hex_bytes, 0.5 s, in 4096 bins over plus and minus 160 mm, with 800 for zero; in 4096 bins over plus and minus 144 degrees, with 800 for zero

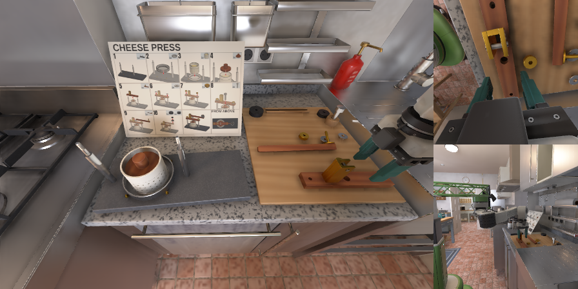R 377 321 218, 0 100 0, -1 0 100, 53. Base. Head -14 48. Camera 410, 0 74 67, 100 0 0

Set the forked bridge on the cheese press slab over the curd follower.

7E47FE8B17FC8017FC6E9800800800800800
